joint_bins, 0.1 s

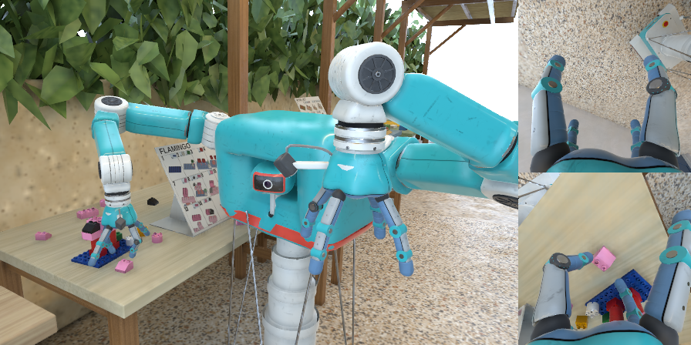R joints 94 60 -95 115 93 -69 140, 421 -207 51, -1 0 -100, 38 -93 0, 48, tips 0 -30 123, 97 0 108, 0 31 123, -96 0 108. L joints 65 87 -29 103 -76 115 -53, 403 432 274, 0 0 -100, 0 -100 0, 126, tips 0 73 123, 73 0 123, 0 -73 123, -73 0 123. Torso joints 323. Base. Camera 811 675 482, -68 -69 -24, -71 70 1

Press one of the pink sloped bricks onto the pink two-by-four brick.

125 126 127 127 124 130 129 80 128 128 126 128 128 128 128 126 126 128 128 128 128 128 128 128 128 128 128 255 128 128 128 128 128 128 128 128 128 128 128 128 128 128 128 128
